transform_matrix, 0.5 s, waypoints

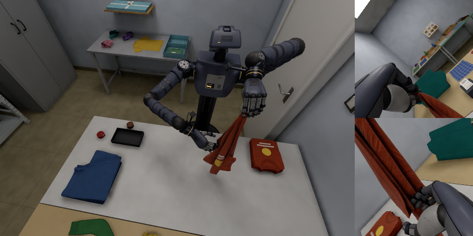R 565 17 1141, -34 84 -42, 92 38 0, 37, tips 15 21 124, 21 73 126, 4 73 125, -13 73 122, -28 75 109. L 617 76 1433, 51 8 -85, -85 16 -50, 0, tips 15 -40 125, 21 -51 126, 3 -47 125, -12 -47 122, -28 -49 109. Base. Camera 1061 -127 1908, -62 -9 -78, -16 99 2
right matrix: -0.161 0.925 -0.345 0.565 0.391 0.381 0.838 0.017 0.906 0.001 -0.423 1.141; gripper: 0.037; thumb: 0.015 0.021 0.124; index: 0.021 0.073 0.126; middle: 0.004 0.073 0.125; ring: -0.013 0.073 0.122; little: -0.028 0.075 0.109
left matrix: -0.095 -0.852 0.515 0.617 -0.984 0.159 0.082 0.076 -0.152 -0.499 -0.854 1.433; gripper: 0.000; thumb: 0.015 -0.040 0.125; index: 0.021 -0.051 0.126; middle: 0.003 -0.047 0.125; ring: -0.012 -0.047 0.122; little: -0.028 -0.049 0.109
base: 0.000 0.000 0.000

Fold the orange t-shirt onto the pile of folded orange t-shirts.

right matrix: -0.155 0.926 -0.344 0.578 0.389 0.378 0.840 0.022 0.908 -0.003 -0.419 1.141; gripper: 0.046; thumb: 0.015 0.016 0.124; index: 0.021 0.078 0.126; middle: 0.004 0.078 0.125; ring: -0.013 0.078 0.122; little: -0.028 0.080 0.109
left matrix: -0.095 -0.852 0.514 0.617 -0.984 0.159 0.082 0.076 -0.151 -0.498 -0.854 1.433; thumb: 0.020 -0.075 0.107; index: 0.019 -0.030 0.116; middle: 0.005 -0.039 0.120; ring: -0.012 -0.046 0.121
base: 0.000 0.000 0.001
